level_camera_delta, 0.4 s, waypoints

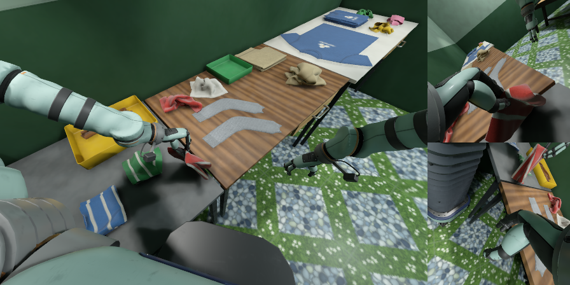R 296 528 236, 23 97 -6, -94 24 25, 53, tips 13 7 104, 18 72 106, 3 72 105. L -101 449 297, 24 97 -6, -77 16 -62, 0, tips 14 -21 104, 17 -34 102, 4 -34 103. Base. Head 14 49. Camera 1382, -2 81 58, 100 3 0

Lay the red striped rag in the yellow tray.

R500500500500500500501t500500500i500501500m500500500 L488477529505498504500t500487497i499506497m500501499 B500500500 E499500
